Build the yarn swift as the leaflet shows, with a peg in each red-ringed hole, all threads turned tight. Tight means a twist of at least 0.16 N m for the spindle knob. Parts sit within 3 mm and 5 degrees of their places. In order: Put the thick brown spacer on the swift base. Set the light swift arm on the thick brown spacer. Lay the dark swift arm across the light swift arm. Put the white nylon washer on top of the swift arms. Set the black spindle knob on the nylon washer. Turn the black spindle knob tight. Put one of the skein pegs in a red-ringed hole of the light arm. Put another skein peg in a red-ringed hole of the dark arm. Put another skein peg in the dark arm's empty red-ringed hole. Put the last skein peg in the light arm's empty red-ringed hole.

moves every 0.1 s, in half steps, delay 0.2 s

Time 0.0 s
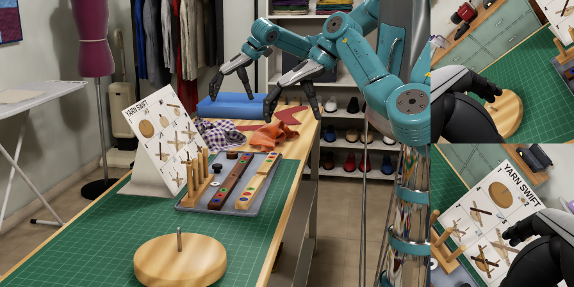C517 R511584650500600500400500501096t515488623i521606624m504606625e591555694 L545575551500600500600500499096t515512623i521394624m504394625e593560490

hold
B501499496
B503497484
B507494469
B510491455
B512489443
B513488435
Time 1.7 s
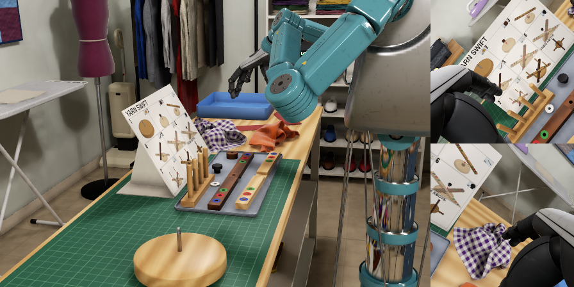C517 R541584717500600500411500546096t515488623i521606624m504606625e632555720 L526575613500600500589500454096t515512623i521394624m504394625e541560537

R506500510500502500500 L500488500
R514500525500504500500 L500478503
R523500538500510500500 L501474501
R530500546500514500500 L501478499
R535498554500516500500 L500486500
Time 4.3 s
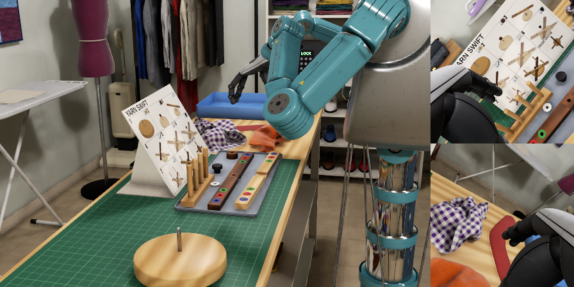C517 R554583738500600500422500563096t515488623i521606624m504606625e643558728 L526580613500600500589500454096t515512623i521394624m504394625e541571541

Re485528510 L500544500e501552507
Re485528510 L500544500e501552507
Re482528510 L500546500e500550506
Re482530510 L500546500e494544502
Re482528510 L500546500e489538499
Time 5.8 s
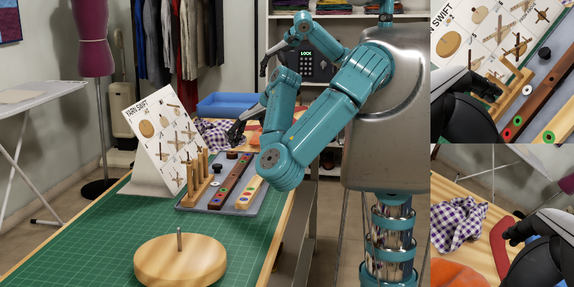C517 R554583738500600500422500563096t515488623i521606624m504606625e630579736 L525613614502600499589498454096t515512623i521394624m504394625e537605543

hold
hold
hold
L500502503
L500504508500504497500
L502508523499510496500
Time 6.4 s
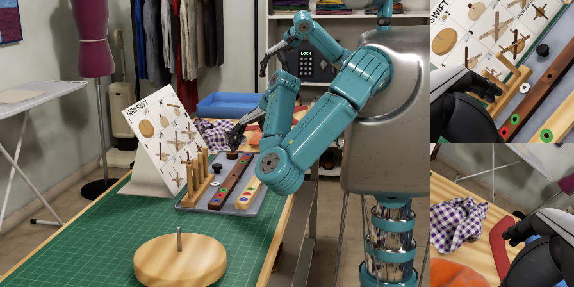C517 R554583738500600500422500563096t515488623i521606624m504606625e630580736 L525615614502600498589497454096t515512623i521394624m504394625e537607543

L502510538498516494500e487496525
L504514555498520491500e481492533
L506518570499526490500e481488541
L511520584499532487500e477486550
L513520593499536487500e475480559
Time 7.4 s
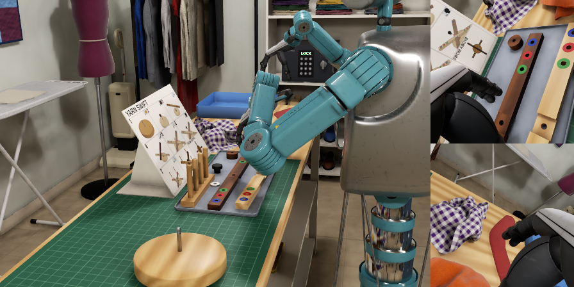C517 R554584738500600500422500563096t515488623i521606624m504606625e630580736 L531623648517598489557481420096t515512623i521394624m504394625e527597569

L508508600502530493500e486438577
L500504594503524497500e491434575
L488498589506518500500e495432569
L475492584507514505500e501430564
L463484576509510508500e505432557
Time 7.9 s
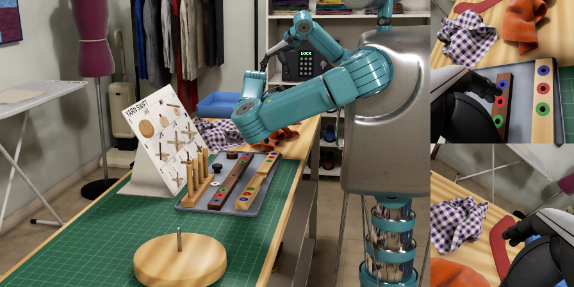C517 R554584738500600500422500563096t515488623i521606624m504606625e630580736 L533625674520597484532478408096t515512623i521394624m504394625e523581589

L455474570512506511500e508434551
L450468564512502513500e511438546
L449464557513498515500e513446539
L449462548513498515500e514452531
L455462537512498513500e511460525
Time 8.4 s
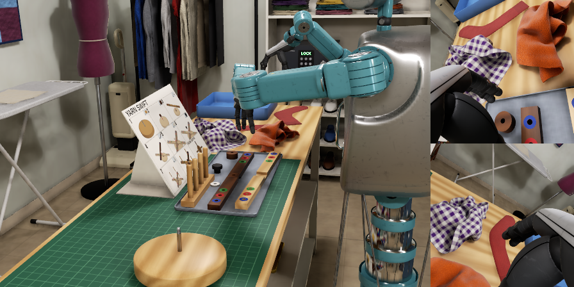C517 R554584738500600500422500563096t515488623i521606624m504606625e630580736 L523620692512599490527487405096t515512623i521394624m504394625e525567601

L463466528509498513500e510470520
L472474520506498510500e508480512
L484484512e507488507
hold
L499498501501500501500
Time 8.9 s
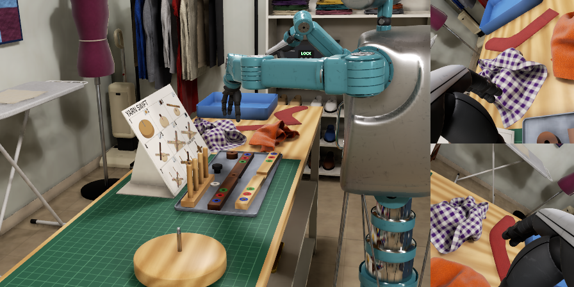C517 R554584738500600500422500563096t515488623i521606624m504606625e630580736 L512611702500600499529499404096t515512623i521394624m504394625e529557608

hold
hold
L501514499500498500500t500498501i500502501m500503500
L503528500500496500500t500492501i500508501m500508500
L500550500500492500500t500489501i500511501m500512500
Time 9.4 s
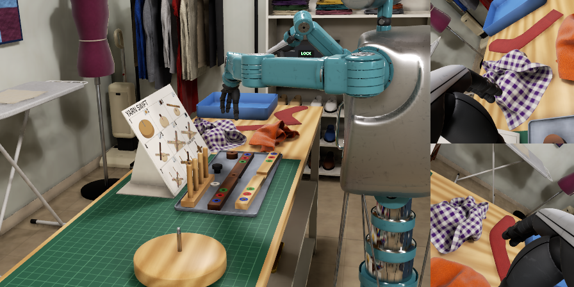C517 R554584738500600500422500563096t515488623i521606624m504606625e630580736 L511610702500600500530500404096t515512623i521394624m504394625e529557607

L499568501501486499500t500493500i500511500m500511500e511544506
L501584501501482499500t500495500i500504500m500505500e516554509
L501588501500480500500m500501500e523560511
L500580500500482500500t500491501i500504501m500502500
L500568500500484500500t500497500i500502500
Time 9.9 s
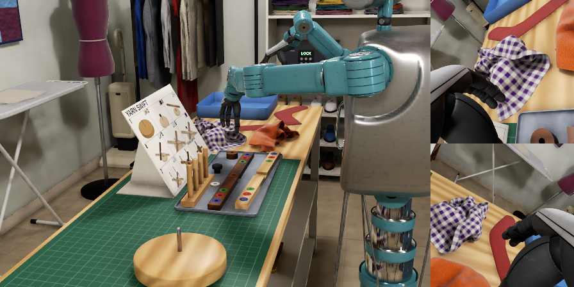C517 R554584738500600500422500563096t515488623i521606624m504606625e630580736 L511625702500600500539500408079t515501624i521408625m504407625e531565609

L499550499t500495500i500502500
L503536500500496500500t500502499i500499499
L500518500t500502500
Li500499500
hold
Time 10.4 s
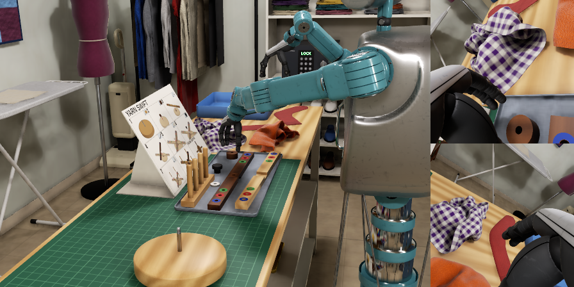C517 R554584738500600500422500563096t515488623i521606624m504606625e630580736 L512641702501600500549500413072t516496624i521409625m504409625e537575612

L500500500
Lt500497500i500503500m500503500
L497510503t500492500i500508500m500508500
L496518504500500503500t500489500i500511500m500512500
L497524503t500489500i500511500m500512500
L500526500t500490500i500511500m500512500
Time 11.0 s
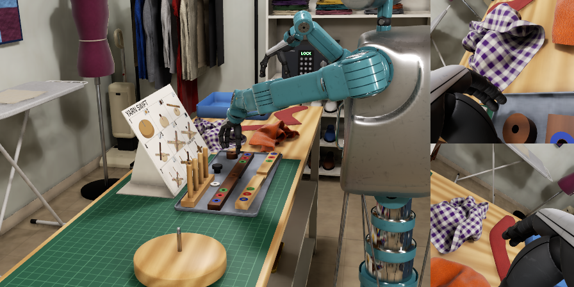C517 R554584738500600500422500563096t515488623i521606624m504606625e630580736 L511643703500600500549500413060t515491625i521416626m504416625e539576613

L499522499t500490500i500510500m500505500
L499514499t500492500i500505500m500505500
L501506501t500497500i500504500m500504500
Lt500500499i500503499m500501499
L500502500t500496499i500506499m500501499
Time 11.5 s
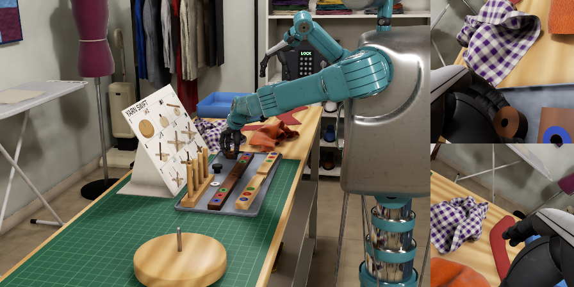C517 R554584738500600500422500563096t515488623i521606624m504606625e630580736 L511648703499600500549500413037t515480625i521427626m504428625e542579615

Lt500494499
Li500504499
Lt501492499i500505499m500503500
L500492500
L500476500i500506499
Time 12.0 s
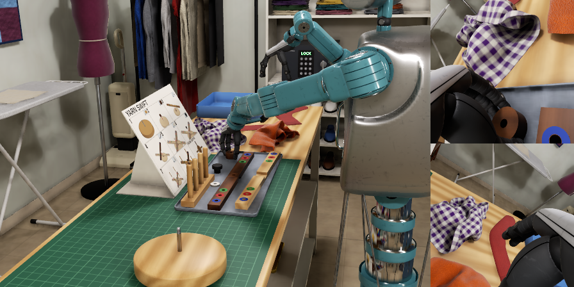C517 R554584738500600500422500563096t515488623i521606624m504606625e630580736 L511648703499600500549500413037t515480624i521429625m504428625e542579615

L499454499t501492499
L499436499t501493499
L499422493
L497416484499498499500e456452469
L493420468499494499500e451450460
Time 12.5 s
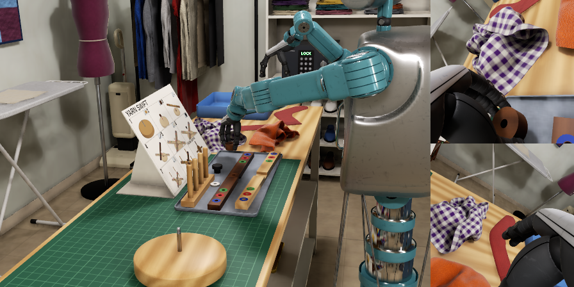C517 R554584738500600500422500563096t515488623i521606624m504606625e630580736 L511635702499600500549501413036t515480624i522429625m504429625e534573610

L491432454500494500500t501491498i499506499
L488446438500494500500t501492499
L486460424499494499500t501491498
L484472413499492499500t501490499i499507499m500503499
L482486401499492499500t501490498e457486404
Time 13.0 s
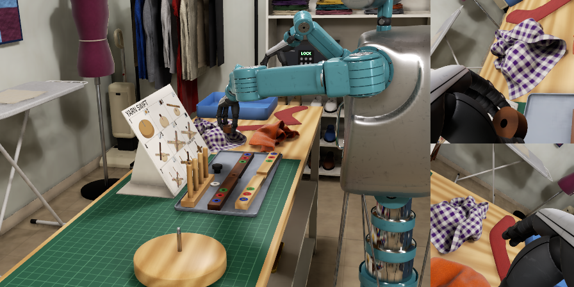C517 R554584738500600500422500563096t515488623i521606624m504606625e630580736 L509619691499600500553501415036t516480624i521429625m504429625e523564599

L479492393500492500500e463488399
L480496387499490499500e472492394
L480498387499490499500e481494394
L480498387499492499500e489494395
L479498390499492499500e498496395
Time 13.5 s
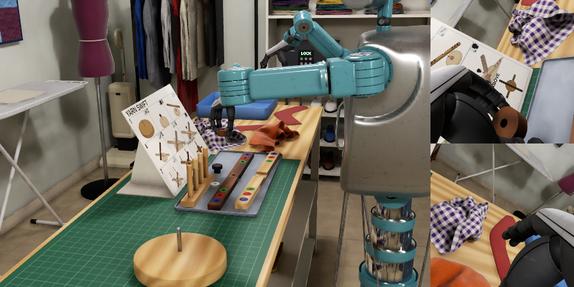C517 R554584738500600500422500563096t515488623i521606624m504606625e630580736 L504616664499600500560501420035t516479624i521429626m504429625e513560574

L478496388499490499500e505492394
L478498388499490499500e513492395
L479498390499492499500e522492395
L479496390499492499500e529490397
L481496388499490499500t500494499i500506499m500502499e537492397
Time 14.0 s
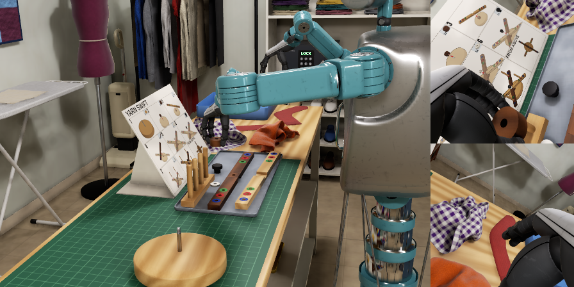C517 R554584738500600500422500563096t515488623i521606624m504606625e630580736 L497615631500600500567500426035t516479624i521429626m504429625e514558539

L479496390500490500500e545492401
L479496390500490500500e552490405
L478496388499490499500i500505499e556488415
L478496388499492499500
L479496390500492500500
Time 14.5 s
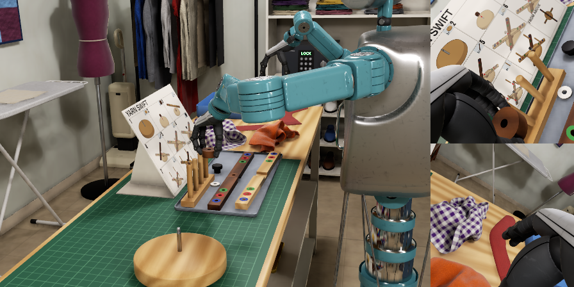C517 R554584738500600500422500563096t515488623i521606624m504606625e630580736 L492613601500600500573500432036t515480624i521429626m504429625e527556514

L479496390499490501500
L479496390497490500500
L478496388499490499500
L478496388500492500500
L478496388500490500500t501491499i500506499
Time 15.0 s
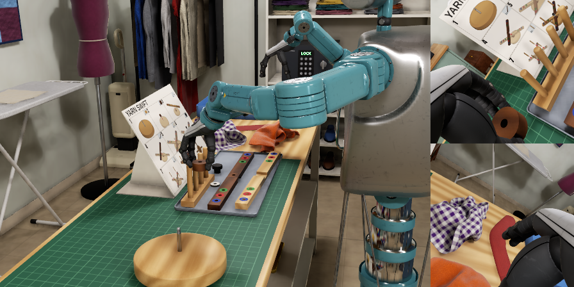C517 R554584738500600500422500563096t515488623i521606624m504606625e630580736 L487612572500600500579500438036t515480624i521429626m504429625e545554496

L479496390499490499500t501490499i500507499m500503500
L479494390499490499500m500503499
L479496390499492501500e545504479
L479498390499492501500i499507498
L479502393500492500500
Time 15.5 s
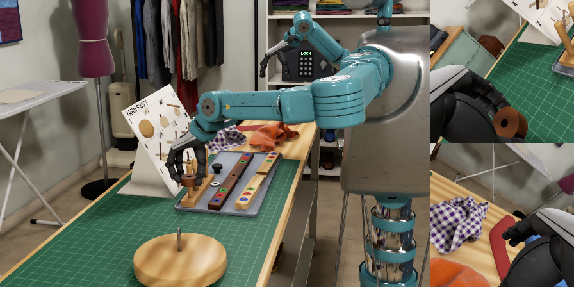C517 R554584738500600500422500563096t515488623i521606624m504606625e630580736 L482611545501600500583500444035t516480624i522429626m504430625e557552490

L482510398
L485520414
L488532436499498501500
L491538457
L496536480t500491499i500506499
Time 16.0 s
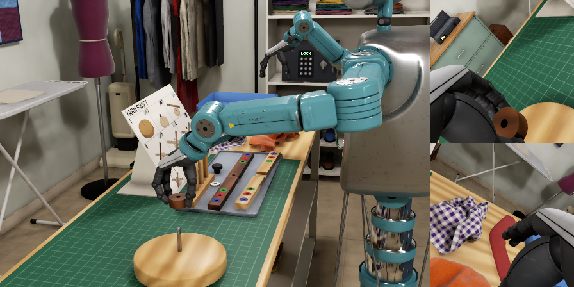C517 R554584738500600500422500563096t515488623i521606624m504606625e630580736 L477615518500600500586500448035t515480624i521430625m504430624e564553487

L499526493t500493499i500505499m501501500
hold
L500502500
hold
hold
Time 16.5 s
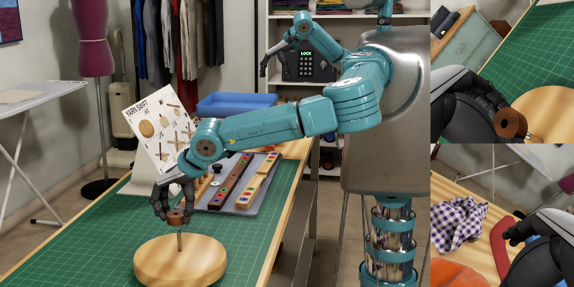C517 R554584738500600500422500563096t515488623i521606624m504606625e630580736 L476621515500600500586500449036t515480625i521429625m505429625e563553488

L503504500
L504508499
L506510498
L504510499
L503512500
L503516500
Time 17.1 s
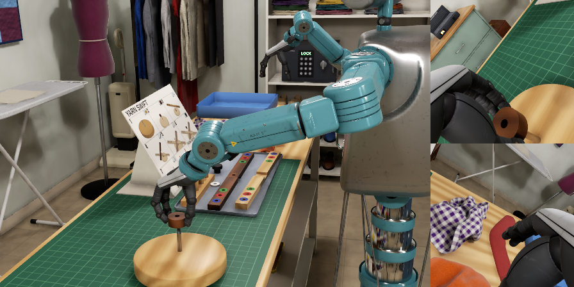C517 R554584738500600500422500563096t515488623i521606624m504606625e630580736 L477622515500600500586500449036t515480625i521429625m505429625e564553487

L500520500
L500524500
L500528500
L500530500
L500534500
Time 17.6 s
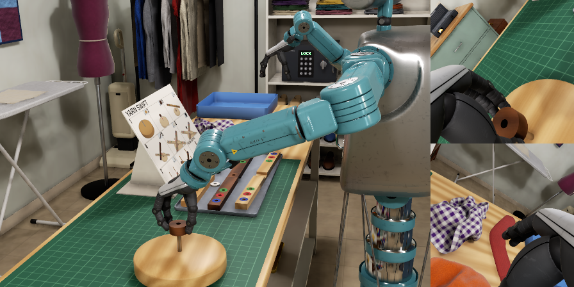C517 R554584738500600500422500563096t515488623i521606624m504606625e630580736 L477627515500600500586500449036t515480625i521429625m505429625e562554488

L500536500t502493498m500502499
L500532500
L500528500
L500520500
L500514500
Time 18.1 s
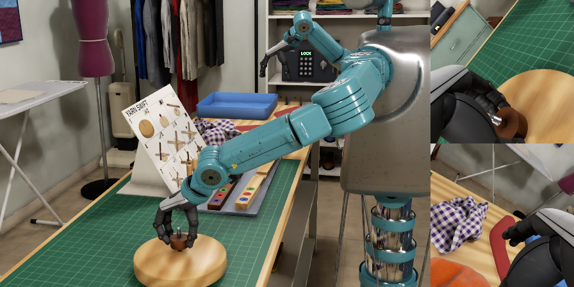C517 R554584738500600500422500563096t515488623i521606624m504606625e630580736 L477636515500600500586500449036t516480624i521430625m504430624e559554489

L500508500
hold
hold
L500498500t500494500i499503500
L500494500t500498500i500501500m500501500
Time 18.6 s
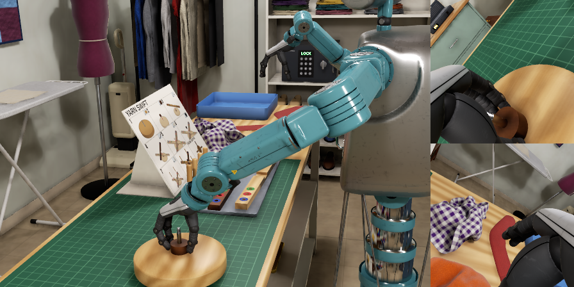C517 R554584738500600500422500563096t515488623i521606624m504606625e630580736 L477639515500600500586500449036t516480624i521430625m504430624e558555490

L500484500t500501500i500499500m500499500
L500470500t500501500
L500452500t500502500i500498500m500498500
L501442501t500502500i500498500m500497500
L506448513t500505500i500493500m500493500e522500491
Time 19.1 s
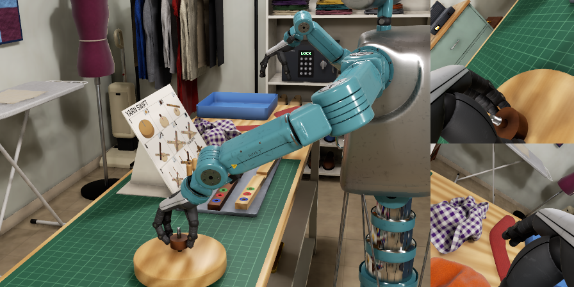C517 R554584738500600500422500563096t515488623i521606624m504606625e630580736 L477632515500600500586500449039t516482624i521428625m504428624e560554489

L511462528501498499500t500507500i500490500m500490501
L520480552t499506500
L530494573500496500500
L537502590500496500500m500498500
L541506600500496500500
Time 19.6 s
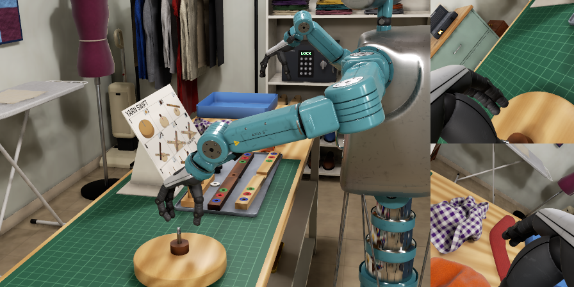C517 R554584738500600500422500563096t515488623i521606624m504606625e630580736 L481624525500600500587500450057t515489624i521417626m504418625e564553487

L543510606500494500500e483508505
L543512606501494499500
L542512604501494499500
L542512604500494500500
L542510604500494500500
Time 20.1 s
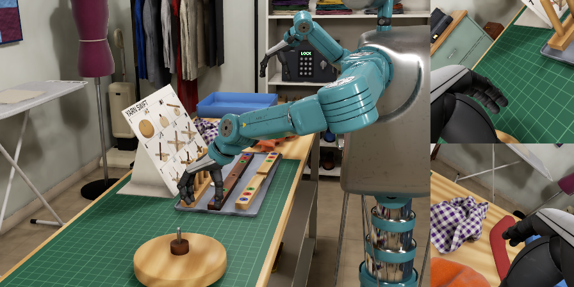C517 R554584738500600500422500563096t515488623i521606624m504606625e630580736 L493626552500600500589500454058t515490624i521417626m504417625e559554489

L542510604501494499500
L544512603501494499500
L544512603500494500500
L542512604500494500500e408520580
L542510604e410518594
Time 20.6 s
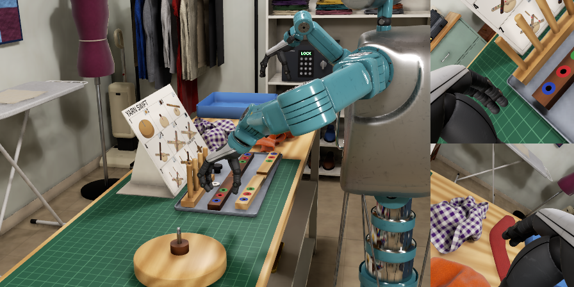C517 R554584738500600500422500563096t515488623i521606624m504606625e630580736 L504629580500600499591499459058t515490624i521417626m504417625e539558501

L542510604501496501500
L542510604500494500500
L542512604501494499500
L543512606501494499500e453532630
L545512605500494500500e465530635
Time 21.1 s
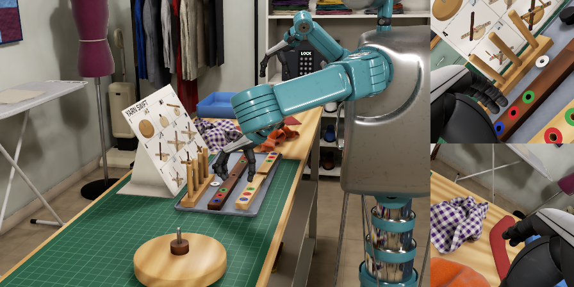C517 R554584738500600500422500563096t515488623i521606624m504606625e630580736 L515632608500600500593500463058t515490624i521417626m504417625e518565530

L545510605500496500500e479530633
L545510605500496500500e495532630
L542510604500496500500e507530622
L541512600e518528613
L537516590501498501500e524524599
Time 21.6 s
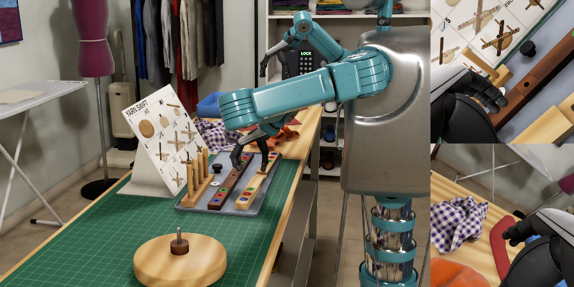C517 R554584738500600500422500563096t515488623i521606624m504606625e630580736 L527635635500600500595499468058t515490624i521417626m504417625e514574565

L532518576501498501500e525520579
L526520560e525518561
L516522539e518516538
L507524520501500499500
L502516509
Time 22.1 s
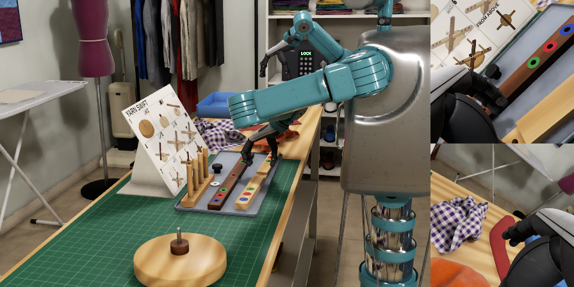C517 R554584738500600500422500563096t515488623i521606624m504606625e630580736 L535640654500600500595500469058t515490624i521417626m504417625e521579585

hold
hold
hold
L497508500t500494500i500505500m500505500
L496518501499500501500
L497524500i500505500m500505500
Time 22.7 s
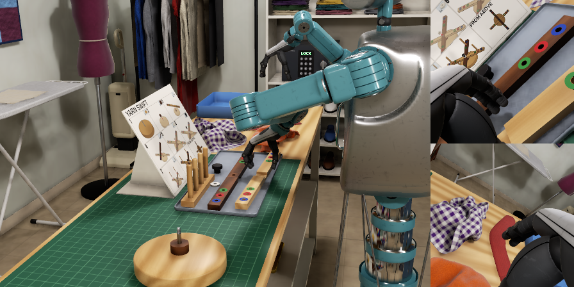C517 R554584738500600500422500563096t515488623i521606624m504606625e630580736 L535642655501600500595500469058t515490624i521417626m504417625e521580585

L500526500t500496500i500505500m500505500
L499524501t500496500i500505500m500505500
L499518501t500496500i500505500m500505500
Lt500501500i500506500m500505500
Li500505500m500505500
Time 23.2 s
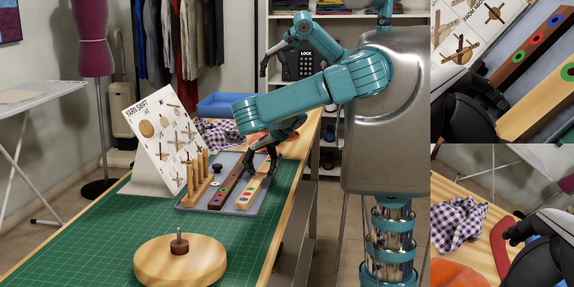C517 R554584738500600500422500563096t515488623i521606624m504606625e630580736 L534648655500600500595500469043t515483624i521425626m504425625e523583586

Li500506500m500505500
Li500506500m500505500
Li500507500m500505500
Li500508499m500505500
L503508497i500508499m500501500
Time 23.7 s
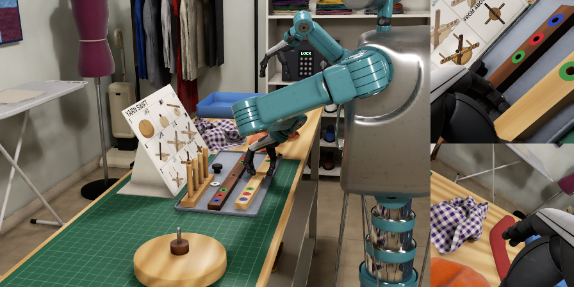C517 R554584738500600500422500563096t515488623i521606624m504606625e630580736 L534648655499600500595501470037t515484624i521430626m504433625e523583585

Li500508499
Li500503500
Lt501486498i499508497m500505498
Lt502474495i499514495m500509497
Lt503466491i499520492m500511496
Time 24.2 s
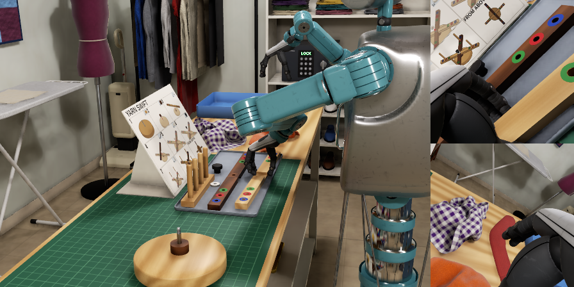C517 R554584738500600500422500563096t515488623i521606624m504606625e630580736 L534648655499600500595501470033t515484624i521436626m504436625e523583585

L500506497
Lt503467491i499521493m500512496
L499502499500500500500
L500488497i499520492
L500470497e491480502
L499450499
L496438493
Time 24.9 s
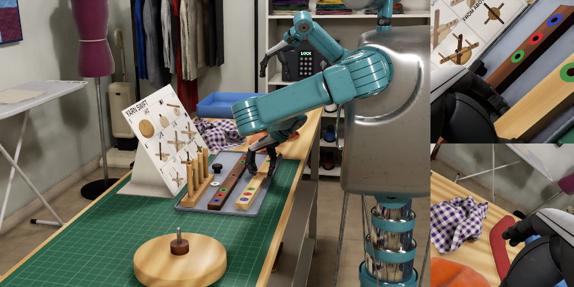C517 R554584738500600500422500563096t515488623i521606624m504606625e630580736 L534647655500600500595500469030t515482624i520438625m504437626e522582585

L490440474
L481446455
L471454435e473466436
L465462419e472464418
L460468407e479468401
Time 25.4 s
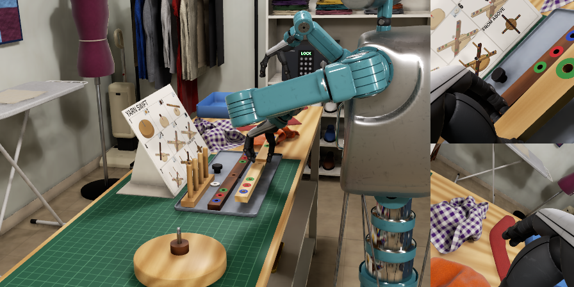C517 R554584738500600500422500563096t515488623i521606624m504606625e630580736 L531632648500600501595500469030t515482625i520438625m503437626e516574576

L459474403497498500500e486472392
L459476403t502466490e495470386
L459478403e506472380
L458476401500498500500e518468379
L458476401e531468379
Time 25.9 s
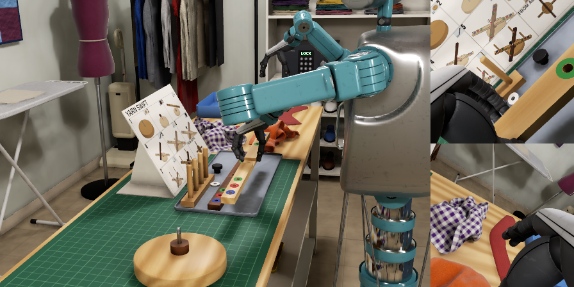C517 R554584738500600500422500563096t515488623i521606624m504606625e630580736 L521625623500600500595500470030t515482624i520438625m503437626e514566547

L459476403e544470381
L459478403e556470383
L458478401497498500500
L458476401
L458476401
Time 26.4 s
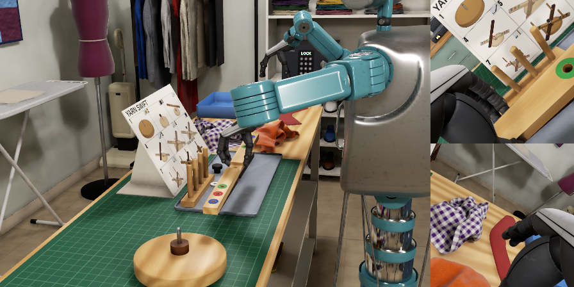C517 R554584738500600500422500563096t515488623i521606624m504606625e630580736 L511619600500600501596500471030t515482624i520438625m503437626e522560521

L458476401
L458476401500498500500
L458476401
L458476401499498501500
L458476401e569496463
